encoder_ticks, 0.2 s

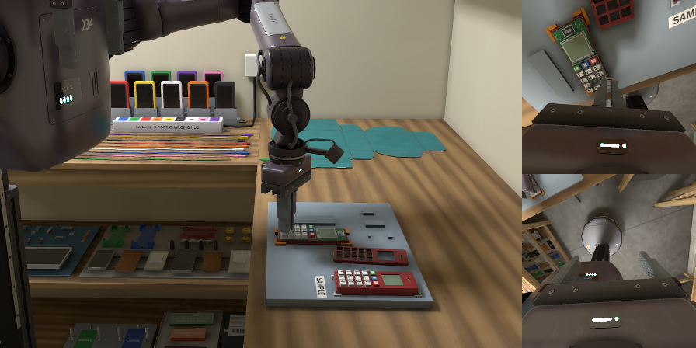R joints 169 40 -100 133 -73 72 -170, 230 -105 401, 0 0 -100, 0 -100 0, 110. L joints 103 46 -118 114 -69 1 -36, 420 196 56, 0 0 -100, -20 -98 0, 8. Torso joints 700. Base. Camera 697 -893 530, -27 91 -32, 96 29 0
3976,2498,912,3562,1217,2872,112,110,3223,2575,702,3346,1261,2057,1639,8,700,0,0,2048

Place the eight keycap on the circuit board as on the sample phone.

3974,2499,913,3564,1218,2871,114,110,3249,2589,665,3348,1279,2065,1321,5,701,0,0,2048
